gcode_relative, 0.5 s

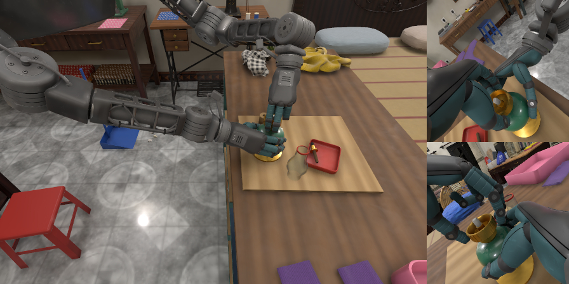R 613 271 83, 5 89 -45, 100 -5 0, 75, tips 15 1 125, 22 91 126, 4 91 125, -12 87 122. L 613 274 134, 0 1 -100, -53 85 1, 50, tips 14 -15 124, 24 -80 126, 6 -80 125, -10 -40 63. Base. Camera 870 -175 541, -53 47 -70, 68 73 -2

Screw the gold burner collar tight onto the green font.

T1 G91 G1 X0.0 Y0.0 Z0.0 A0.0 B0.0 C0.0 S59.7
T2 G91 G1 X1.1 Y-0.4 Z-0.2 A-0.3 B0.1 C60.0 S51.2
T2 M100 (middle) 1.0 -0.1 0.1
T2 M100 (ring) 0.0 0.0 1.0
